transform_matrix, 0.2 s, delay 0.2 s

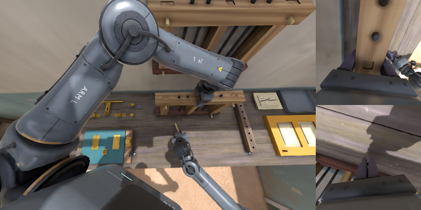R 342 -70 42, 50 12 -86, -71 62 -33, 9. L 520 -55 261, 0 0 -100, -86 -51 0, 64. Base. Camera 207 26 812, 30 16 -94, 48 -88 0
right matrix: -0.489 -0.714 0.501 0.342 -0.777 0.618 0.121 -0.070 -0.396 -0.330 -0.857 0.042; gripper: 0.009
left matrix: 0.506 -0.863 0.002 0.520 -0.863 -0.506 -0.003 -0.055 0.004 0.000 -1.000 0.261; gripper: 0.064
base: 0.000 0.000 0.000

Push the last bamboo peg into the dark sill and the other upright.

right matrix: -0.712 -0.548 0.440 0.317 -0.495 0.835 0.239 0.017 -0.499 -0.048 -0.866 0.023; gripper: 0.000
left matrix: 0.504 -0.864 0.003 0.520 -0.864 -0.504 -0.003 -0.055 0.004 -0.002 -1.000 0.261; gripper: 0.054
